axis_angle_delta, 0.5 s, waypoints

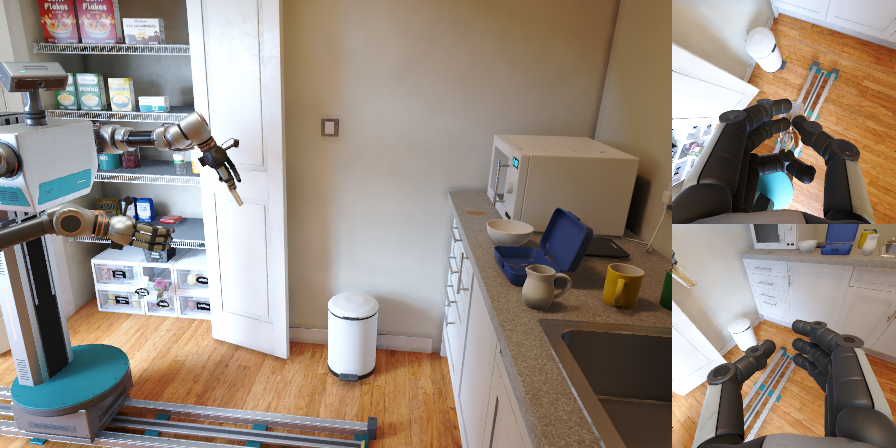R 684 -311 1027, 76 56 -31, 59 -81 -1, 19, tips 0 -19 145, 23 18 146, 0 17 146, -23 18 147. L 724 76 1089, 35 36 -86, 41 -89 -20, 1, tips 0 19 145, 23 -1 142, 0 0 141, -23 22 98. Base. Camera 1379 -1443 1493, -18 93 -32, 98 19 1

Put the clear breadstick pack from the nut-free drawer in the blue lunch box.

right position: 0.0 0.0 0.1; gripper: 1.9; thumb: 0.0 0.0 0.0; index: 0.0 0.0 0.0; middle: 0.0 0.0 0.0; ring: 0.0 0.0 -0.1
left position: 0.0 0.1 0.0; gripper: 0.0; thumb: 0.0 -0.1 -0.1; index: 0.0 0.0 0.0; middle: 0.0 0.1 -0.1; ring: 0.0 0.0 0.0
base: 2.1 0.2 -2.1
